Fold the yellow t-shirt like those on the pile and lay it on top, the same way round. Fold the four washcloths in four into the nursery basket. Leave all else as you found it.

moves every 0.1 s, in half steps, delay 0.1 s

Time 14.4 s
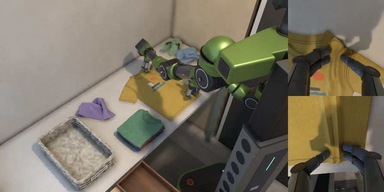C546 R581805546501600502569498573027t500479643i512523645m488523645e657768504 L514805609498600498568503573021t500519643i512480645m488480645e540731521

Rt500497502i500502501m500502501 Lt500505502i500497501m500497501
Rt500495502i500503501m500503501 Lt500507502i500494501m500495501
Rt500493502i500504501m500504501 Lt500509502i500493501m500493501
Rt500493502i500504501m500504501 Lt500509502i500494501m500494501
Rt500492502i500504501m500504501 Lt500509502i500495501m500495501
Rt500492502i500504501 Lt500508502i500496501m500496501
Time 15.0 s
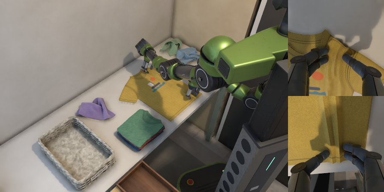C546 R581805546501600502569498573031t500477644i512525646m488525646e657768504 L515805609498600498568503573032t500524644i512475646m488475646e540731521

Rt500492502m500503501 Lt500508502
Rt500496501i500500501m500500501 Lt500502501i500501500m500501500
Rt500499500i500499500m500499500 Lt500496499i500505499m500505499
Rt500504499i500496499m500496499 Lt500491498i500508498m500508498
Rt500507498i500494498m500494498 Lt500489497i500509498m500509498
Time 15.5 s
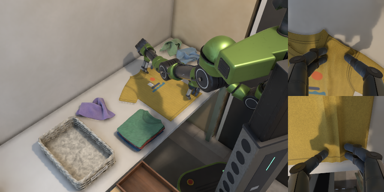C546 R581805546501600502569498573035t500474645i512527647m488527647e657768504 L515805609498600498568502573036t500527645i512473647m488473647e540731521

Rt500508499i500494499 Lt500491498
Rt500511497i500491498m500492498 Lt500493499i500506499m500506499
Rt500512497i500490498m500491498 Lt500497500i500503500m500503500
Rt500511497i500490498m500490498 Lt500499501
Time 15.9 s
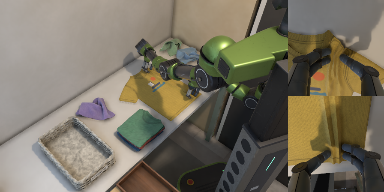C546 R581805546502600502569498573021t500482643i512520645m488521645e657768504 L515805609498600498568503573017t500516642i512482645m488482645e540731521

Rt500506499i500494499m500494499 Lt500502502i500500501m500500501
R501502498t500501501i500498501m500497501
Rt500497503m500501502
Rt500497502i500501501 Lt500500501i500502500m500502500
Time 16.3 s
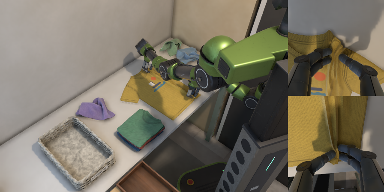C546 R581805546502600502569498573005t500491641i512513644m488513643e657768504 L515805609498600498568503573015t500515643i512483645m488483645e540731521

Rt500495502i500502501m500502501 Lt500499500i500503500m500503500
Rt500494503i500503502m500503502 Lt500496499i500505499m500505499
Rt500493503i500503502m500504502 Lt500491497i500508498m500508498
Rt500495502i500503501 Lt500488495i500510497m500511497
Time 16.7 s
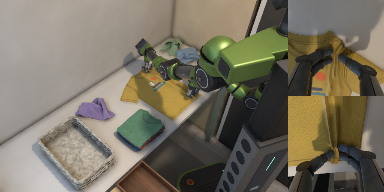C546 R581805546502600502569498573010t500487643i512514645m488514645e657768504 L515805609498600498568503573010t500513643i512486645m488486645e540731521

Rt500503499i500497499m500497499 Lt500489496i500510497m500510497
Rt500509497i500493498m500493498 L501502498t500493497i500507498
Rt500510496i500492497m500491497 Lt500496499i500504499m500504499
Rt500512495i500490497m500490497
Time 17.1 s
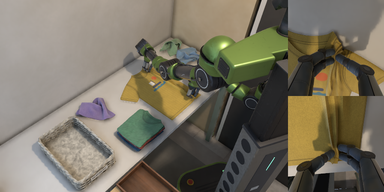C546 R581805546502600502569498573004t500491642i512512645m488511645e657768504 L515805609498600498569503573001t500508641i512490644m488490644e540731521

Ri500491497m500491497
R501502498t500514494i500488496m500489496 Lt500492497i500508498m500508498
Rt500514493m500489495 Lt500487494i500512496m500512496
Rt500519489i500484493m500484493 Lt500482490i500516493m500516493
Rt500520489i500483493 Lt500481489i500517492m500517492
Rt500522486i500482491m500482491 Lt500478487i500519491m500519491
Rt500523486i500481491m500482491 Li500520490m500519490
hold
Lt500477486
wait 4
R501500498 L500500497
R501490498e500490500 L500492497e500490500
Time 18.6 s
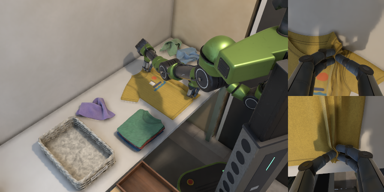C546 R581805546502600502569498573000t500493642i512508644m488508644e657768504 L515805609498600498569503573000t500507642i512490645m488492644e540731521

R501474498e500472500 L500474497e500474500
R501454498e500456500 L501454498e501458498
R501436498e499444502 L501434498i500520490m500519490e502450497
R501432498e499442502 L502430497e501446498
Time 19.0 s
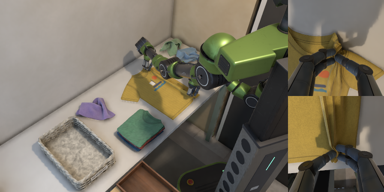C546 R581801546502600502569498573000t500493642i512508644m488508644e657765504 L514801609498600498569503573000t500504641i512494644m488492644e540729521

R501436498e499440502 L501434498t500481489i500513493m500520490e501444498
R501440498e499442502 L501440498e500442500
R501444498m500481491e500442500 L501444498m500521490e500442500
R501450498e501442498 L501450498t500481488i500513493e499438502
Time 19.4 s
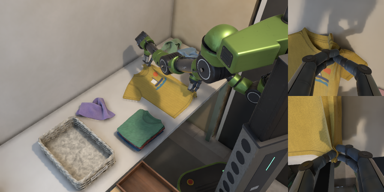C546 R581791546502600502569498573000t500493642i512508644m488508644e657756504 L515791609498600498569503573000t500502640i512498642m488491645e540721520

R501464498e501450498 L501464498m500522489e498444503
hold
Li500514493
hold
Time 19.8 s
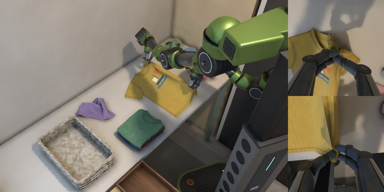C546 R581786546502600502569498573000t500493642i512508644m488508644e657749504 L515786608498600498568503573000t500502640i512498642m488491645e540712521

hold
hold
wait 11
R503494500 L501492498
R504488501503502500500 L503484500501500498500
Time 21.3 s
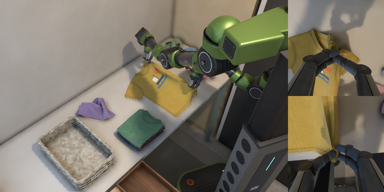C546 R581786546502600502569498573000t500493642i512508644m488508644e657748504 L515786609498600498569503573000t500502640i512499643m488491645e540712521

R505474503506504499500 L503472500504498498500
R507462505506506499500 L503460500505498496500
R508448506508506499500 L503448502506496495500
R510438510510508500500 L503438502506496495500
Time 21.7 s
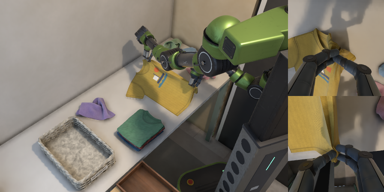C546 R581782547502600504570496571000t500493642i512508644m488508644e657748504 L515782609499600500568501573000t500502640i512499643m488491645e540713519

R512432514511508498500 L504430505507494493500
R513428516512510501500 L504426505507494493500
R515428518512510501500 L505426506509494491500
R515428518512510501500 L504428508509494491500
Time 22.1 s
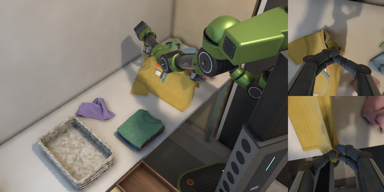C546 R583771549502600509573492568000t500493642i512508644m488508644e656748505 L515771610503600503566496575000t500502640i512499643m488491645e541716518

R517432521513508502500 L506430509509494491500
R518432530514506505500 L504432512510494492500
R523434541519506508500 L502432518510492492500
R525432552521506512500 L501432523510492492500
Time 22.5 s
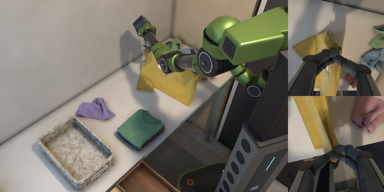C546 R585761553501599516576489564000t500493642i512508644m488508644e655747506 L516761612507599508563489577000t500502640i512499643m488491645e540716517

R529432560524506514500 L500430527511490491500
R532432566525506517500 L499432529511490491500
R532434569526506518500 L500432532511490491500
R534434570527506517500 L500432534511490491500
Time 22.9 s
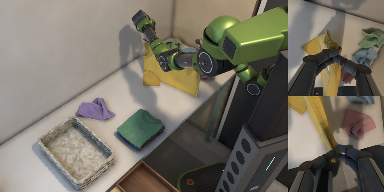C546 R589750563494596528579487560000t500493642i512508644m488508644e655747509 L516750616511598514559482579000t500502640i512499643m488491645e539714518

R534436566527504517500 L505434535510490492500
R534438563527502514500 L509436536512492494500
R535440559526502511500 L514438536511494495500
R536440557528502510500t500523486 L518440540509494494500
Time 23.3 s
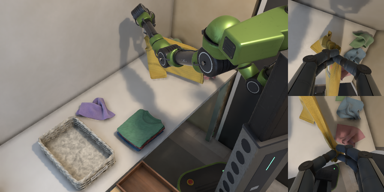C546 R594741574487590541581487557000t500493642i512508644m488508644e656746512 L516741622514597520554475581000t500502640i512499643m488491645e538710521

R535440554527500507500 L525438544508494496500
R538438554528500505500 L532438549508496496500
R536440553528500505500i500481490 L535436554508496496500
R538442551529502503500 L538440554508496496500
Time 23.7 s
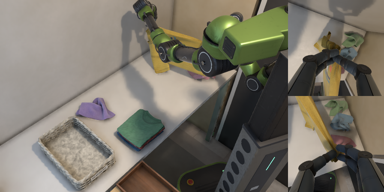C546 R599731583483583553582482554000t500493642i512508645m488508644e657745515 L520731629516596525551471581000t500502640i512499643m488491645e538704525

R534448546528502502500 L535444551508496496500
R530454541523502502500 L534450546
R523464531519502501500 L526462536
R517474521514500500500 L520472527504500498500
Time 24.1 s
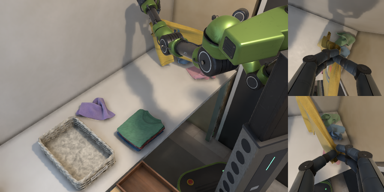C546 R603723590482575564583476551000t500493642i512508645m488508644e657744518 L525723637517594528549467581000t500502640i512499643m488491645e540697529

R511484512
L508490506
hold
hold
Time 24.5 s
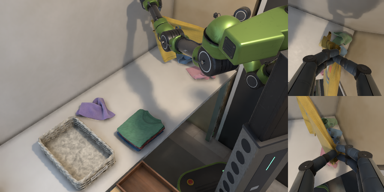C546 R605721593482572567583474550000t500494642i512508645m488508644e658744519 L527720640518594529549466580000t500502640i512499643m488491645e540693532

L501498498
hold
hold
hold
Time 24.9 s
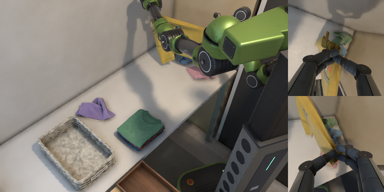C546 R605721593482572567583474550000t500494642i512508645m488508644e658744519 L527720640518594530549465580000t500502640i512499643m488491645e540693532

hold
hold
hold
hold
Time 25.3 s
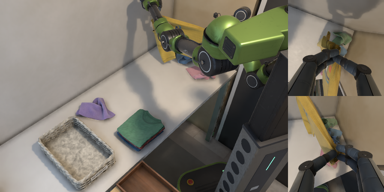C546 R605721593482572567583474550000t500494642i512508645m488508644e658744519 L527720640518594530549465580000t500502640i512499643m488491645e540693532

hold
hold
hold
hold
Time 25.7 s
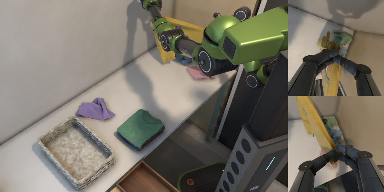C546 R605721593482572567583474550000t500494642i512508645m488508644e658744519 L527720640518594530549465580000t500502640i512499643m488491645e540693532

hold
R501500496
R499502494 L499504494
R495506489500500497500 L495508489
R493514483499500494500 L491516481
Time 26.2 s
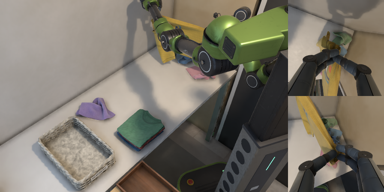C546 R605721593482572567583474550000t500494642i512508645m488508644e658744519 L527720640518594530549465580000t500502640i512499643m488491645e540693532

R487524474499498492500 L487522474503500500500
R481534465498496489500 L483532466504500498500
R477540459498496489500 L477540459
R473546452498496486500 L473546452505500496500
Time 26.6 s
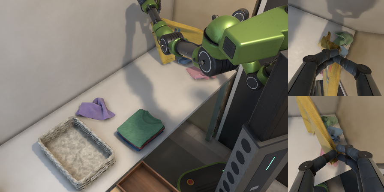C546 R603724590485573567581471550000t500494642i512508645m488508644e657745517 L525723637518594530549465580000t500502640i512499643m488491645e540698529

R470550449497496483500 L469552447505500496500
R469556444495494482500 L467556443505500496500
R465558441495494482500 L465558441505500496500
R465560441494494481500 L467560440505500496500
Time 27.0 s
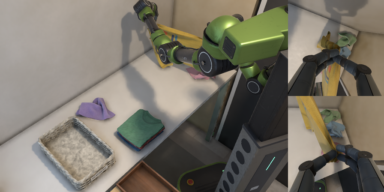C546 R599731583489575565578465553000t500494642i512508645m488508644e657746511 L521731630520592533548462579000t500502640i512499643m488491645e538707523

R465560441494494481500 L467560440505500496500
R467556443493494483500 L468558441
R469556444493494483500 L469556444504500498500
R469554447492494484500 L471554448504500498500
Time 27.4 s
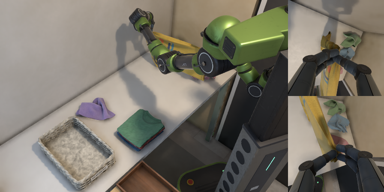C546 R593740574495578563572460556000t500494642i512508645m488508644e656748506 L515740621521591535547459578000t500502640i512499643m488491645e537716515

R470552449492494484500 L472554449
R471550450490494483500 L471552450504500498500
R471552450488496482500 L471552450
R471552450488496482500 L471554450504500498500
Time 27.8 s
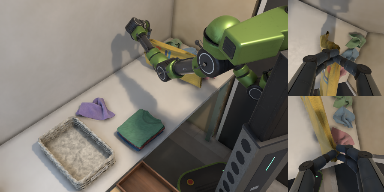C546 R589748566500581559567456560000t500494642i512508645m488508644e656748503 L511748614522590537547457577000t500502640i512499643m488491645e536722509

R470554452487496481500 L471554450
R471554450487496481500 L471556450502500497500
R471556450485494480500 L471554450t500481488
R471556450484496481500 L472556449502500497500
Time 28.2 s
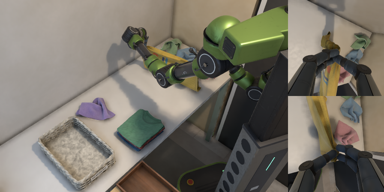C546 R584756559507584554561453564000t500494642i512508645m488508644e653748502 L506756607523589538546455576000t500502640i512499643m488491645e536727503

R471554450485496482500 L472554449
R471554450487496484500 L472556449503500500500
R471554450489496485500 L471554450
R471554450489496488500 L471554450
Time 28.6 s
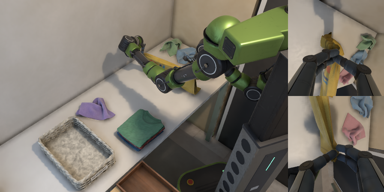C546 R580765552515587548555453569000t500494642i512508645m488508644e650747501 L502765599524589539546454576000t500501640i512499643m488491645e535730497

R471552450490498490500 L471552450
R471552450493498493500 L472552449
R471552448495498494500 L471552448502498501500
R469554447495498497500 L470554445
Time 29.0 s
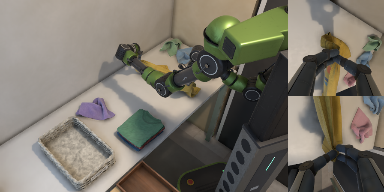C546 R575773544520588544551453572000t500494642i512508644m488508644e647746500 L497773592524588540546453576000t500501640i512499643m488491645e534733493

R467556443495498497500 L467556443502498504500
R467560440494498498500 L467558440504498505500
R465560439494498498500 L465558439504496505500
R465560439 L466558437504496508500
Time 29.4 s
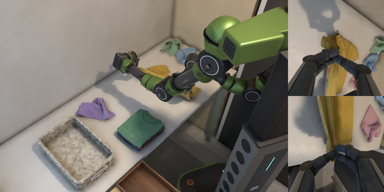C546 R570781536522588542549453574000t500494642i512508644m488508644e645746498 L492782583523588541546453575000t500501640i512499643m488491645e534735488

R467560440496498499500 L466560437504494508500
R467558440496498499500 L467558440504496508500
R469554444494498501500 L470556442504496508500
R470550445494498501500 L470550445504496508500
